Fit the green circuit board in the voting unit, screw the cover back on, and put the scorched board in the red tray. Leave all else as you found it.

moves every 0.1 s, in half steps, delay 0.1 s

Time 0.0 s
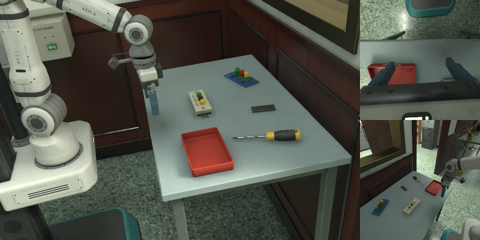C531 R464628495499600500475500597110e381529503

hold
B504500500
B515500500
B526500500
B532500500
B530500500
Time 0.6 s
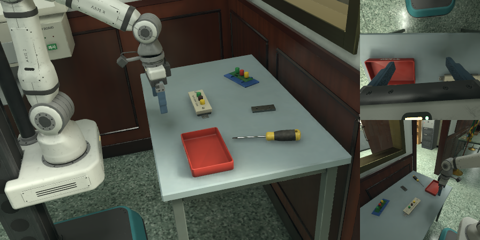C531 R472628497499600500475500597110e387529504

B521500500
hold
hold
hold
hold
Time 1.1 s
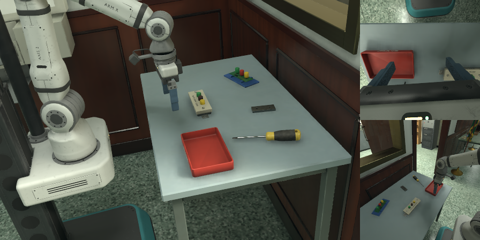C531 R478628499500600500475500597110e396529506

hold
hold
hold
R532506493500504500500
R567512485502508500500
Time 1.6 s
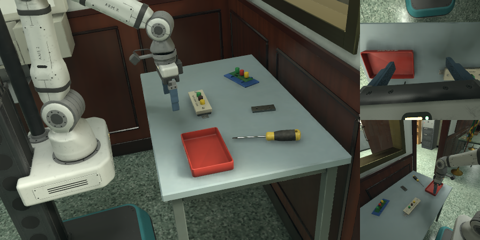C531 R479628499500600500476500597110e396529506

R597520480502512500500
R611522477502516498500
R623524473502516498500
R625524471502516498500
R625524473502516498500
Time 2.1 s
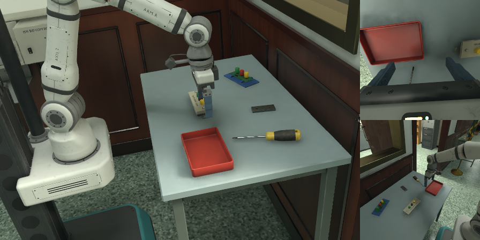C531 R511634492500600502490498599110e428536502

R625522475504518498500
R625524473504518498500
R625524473502516498500
R625522473502516500500
R623524473502516500500
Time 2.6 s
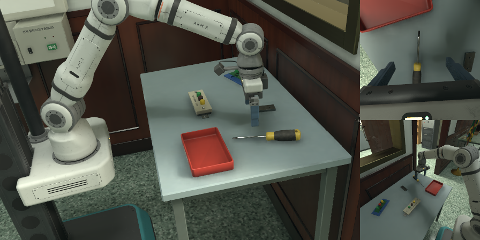C531 R541639486500600505504495600110e452550497

R617524475502516498500
R605522478502514498500
R571530487502510498500
R532536493
R508522498
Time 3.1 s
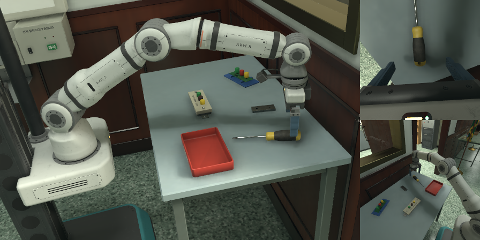C531 R567647481500600507516493599110e475576492

hold
hold
hold
hold
R500516502500500500460
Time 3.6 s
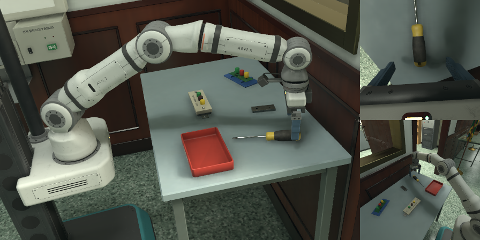C531 R567649481501600507515493599110e476578492

R502530506500502500460
R502536504500502500460
R500532502500500500460
R498530500500500500460
R500528500500500500462
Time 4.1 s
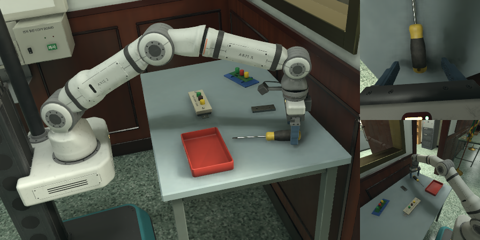C531 R567656481501600507516493598086e477580492

R500516500
hold
hold
hold
R500500500500500500460
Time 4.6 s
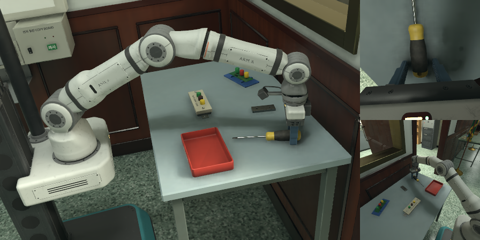C531 R568659481501600507516493598052e478581492

R498500500500500500460
R498498500500500500460
R500498500500500500465
hold
hold
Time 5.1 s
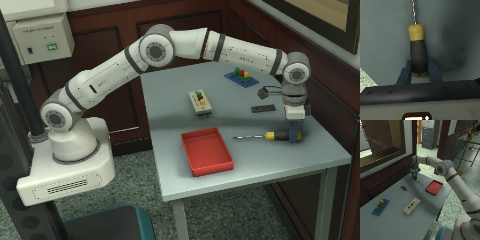C531 R567659481501600507516493598032e478581492

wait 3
R494478496502500512509
R487458487503506524500
R477450467505522530500
R466452449505536530500
R456454442507544528500
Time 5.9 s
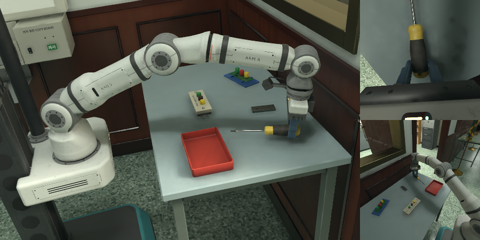C531 R565652478488599509524494597033e481588489

R448456446509548526500
R442456454513550527500
R438456461517552527500
R433456471519552525500
R429456481521552523500
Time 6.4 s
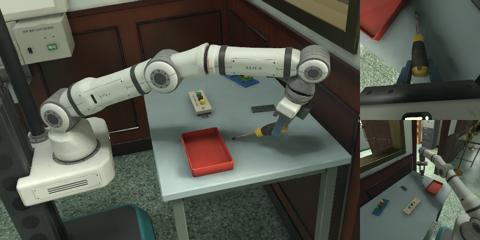C531 R551640465472592528565497576032e480593477

R430458493521550521500
R440466500521548517500
R454474504518538511500
R468480505512524508500
R484490503506512504500
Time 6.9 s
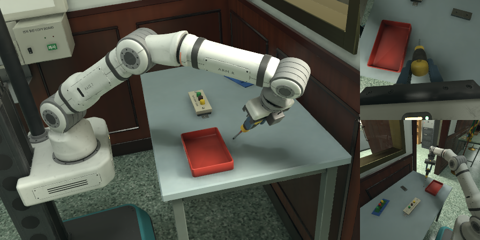C531 R534630463477578558593499538032e465572469

hold
hold
hold
hold
hold
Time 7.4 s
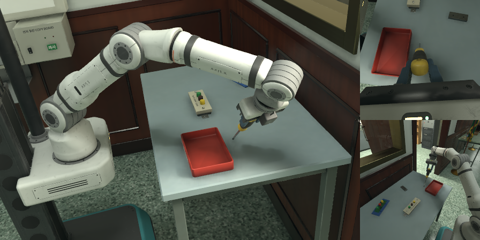C531 R533629463478577560594500535032e464571469

R500498500502500500490
hold
R500500500
hold
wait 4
R500474500
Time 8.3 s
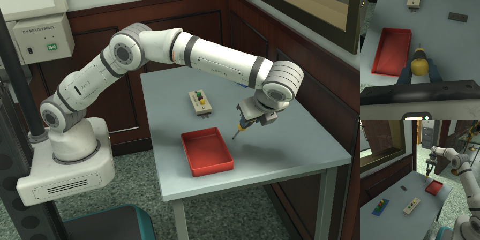C531 R533630463478576561594500535031e464572469

R500448502498500502500
R496434510496504504500
R489436526490512506500
R472446559475532513500
R456458596463550522500
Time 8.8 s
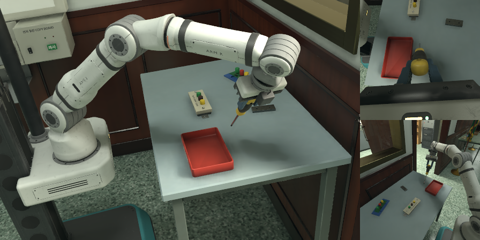C531 R531616467479580557596505528031e461567472

R445466618457560524500
R445472620455564520500
R443474622457568516500
R443476626459570512500
R445480628460572508500
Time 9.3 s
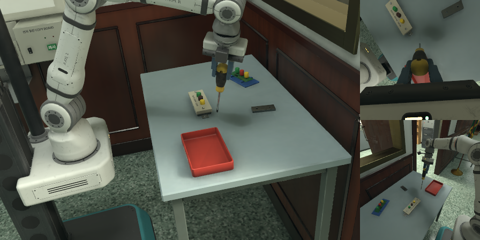C531 R516609499489595530591522464031e436540496

R445484628462574502500
R447488620468570499500
R454494606474562497500
R469510571484542497500
R485524535492522498500
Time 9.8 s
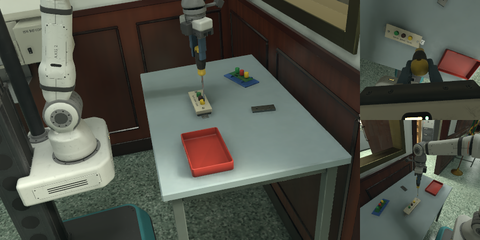C531 R502606530499600502552502415031e414532510

R496518510
hold
hold
hold
hold
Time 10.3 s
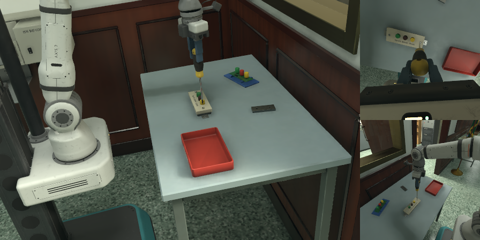C531 R501609532500600500547500412031e413532512

R502512498
R502524496
R500526498498500500500
R500520500
R500510500
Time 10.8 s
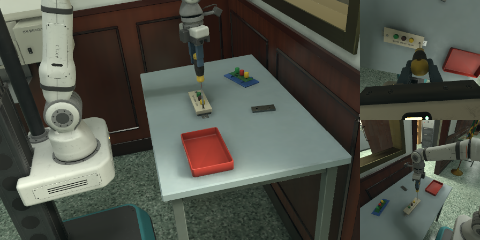C531 R501614532500600500547500412031e414532512

hold
hold
hold
R502506498500452500500
R504506496500402500500
R504506496498382500500
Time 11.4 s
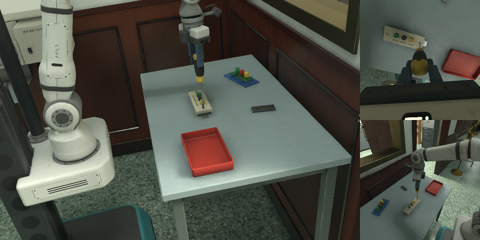C531 R501614532500600500559500419031e414532512

R506506498498382500500
R506506500498380500500
R506506500498380500500
R506506502500380500500
R506504502500380500500
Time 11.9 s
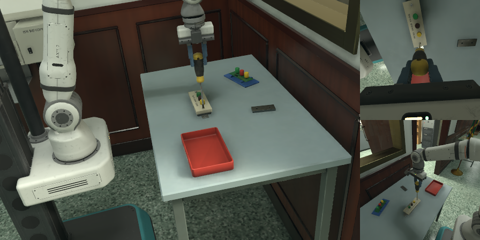C531 R503614531500600500597500526031e416532512

R504504504500380500500
R502504504498380500500
R502504504498380500500
R502504504500380500500
R500504504498382500500
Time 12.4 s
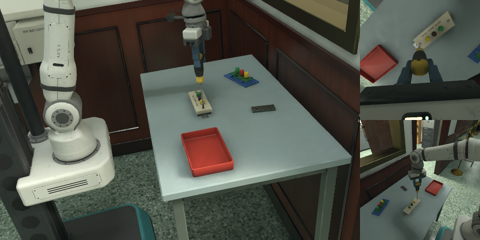C531 R504614532500600500530500595031e416532512

R500504506498382500500
R498504504498380500500
R498504504498380500500
R496504502498380500500
R496504502498380500500
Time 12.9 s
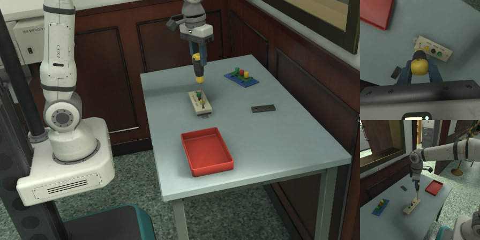C531 R503614533500600500429500570031e416532513

R496504500498380500500
R496504500498380500500
R496504498498380500500
R496504498498380500500
R496504496498380500500
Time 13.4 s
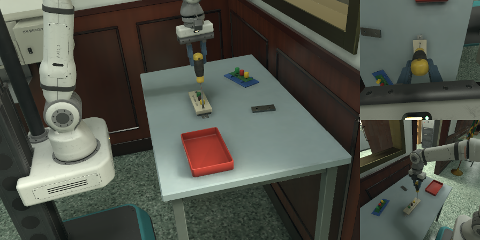C531 R502614534500600500406500467031e415532512

R498504496498382500500
R498504494498382500500
R498502494498388500500
R500496496500428500500
R500490498500482500500
